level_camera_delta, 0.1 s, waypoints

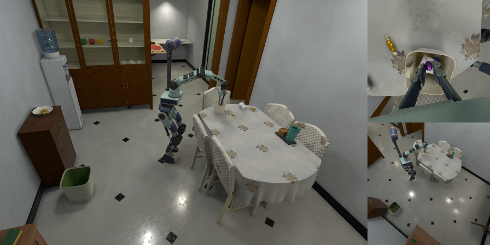R 527 1110 2161, 0 100 1, -94 0 -34, 21. Base. Camera 2031, 3 55 83, 100 -6 0

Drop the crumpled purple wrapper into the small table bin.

R499526500500500500499 B500500500
